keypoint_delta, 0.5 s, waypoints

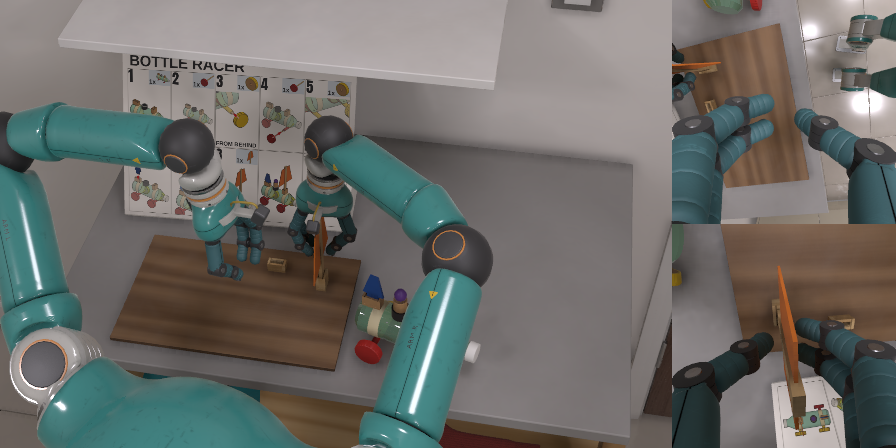R -64 1252 1180, -9 100 2, -98 -9 19, 16, tips 0 -17 145, 12 17 146, -12 15 147. L -172 1117 1022, 21 98 2, -43 11 -90, 16, tips 0 17 145, 12 -16 146, -12 -16 146. Camera 1362, -2 71 70, 100 3 0

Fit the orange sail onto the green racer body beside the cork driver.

R500510500485499503515502497t500509500i500491500m500491499 L500500500498500496502499504t500500500i500499499m500500500
